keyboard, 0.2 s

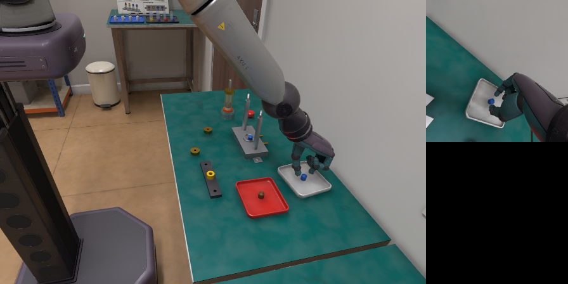R 259 450 506, 2 100 -8, 97 0 23, 12, tips 15 28 124, 15 66 125, 7 43 74, -9 40 66, -21 39 60. Base. Camera 485, 3 59 81, 100 -5 0

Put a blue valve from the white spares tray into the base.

> d1 f6 x6
